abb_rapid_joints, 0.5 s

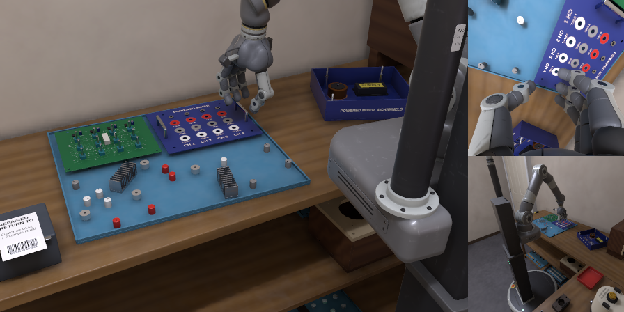R joints -19 32 -1 110 -7 37 -18, 577 168 923, 11 5 -99, 91 40 12, 39, tips 0 -32 176, 30 30 178, 0 30 178, -30 30 178. Torso joints 788. Base. Camera -567 599 1549, 79 -28 -55, -33 -94 0
MoveAbsJ [-18.6,31.7,-1.2,109.9,-7.0,36.9,-17.7], vmax, fine, tool0;
g_MoveTo 39.0;
Set_thumb [0.0,-32.3,176.1];
Set_index [30.3,30.1,177.8];
Set_middle [0.0,30.0,178.0];
Set_ring [-30.3,30.4,178.3];
Set_torso [787.6];
Set_base [0.0,0.0,0.0];

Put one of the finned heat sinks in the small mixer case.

MoveAbsJ [-32.5,35.3,0.7,103.2,-10.8,42.5,-14.4], vmax, fine, tool0;
g_MoveTo 39.1;
Set_thumb [0.0,-32.0,176.3];
Set_index [30.3,30.7,178.0];
Set_middle [0.0,30.3,178.0];
Set_ring [-30.3,30.5,177.8];
